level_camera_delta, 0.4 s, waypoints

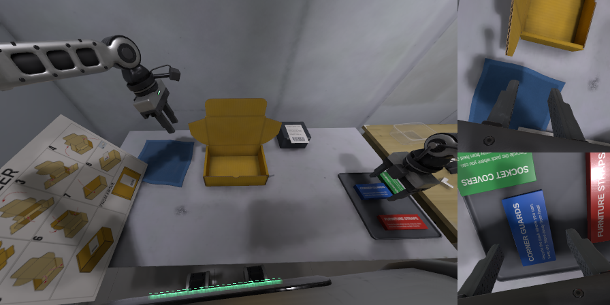R 536 482 248, 0 100 0, 7 0 -100, 79. L -182 321 382, 26 97 1, 2 0 -100, 38. Base. Head -5 50. Camera 545, 0 77 64, 100 0 0

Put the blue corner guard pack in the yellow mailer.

R499531503501499500484 L500500500500500500499 B500500500 E500499
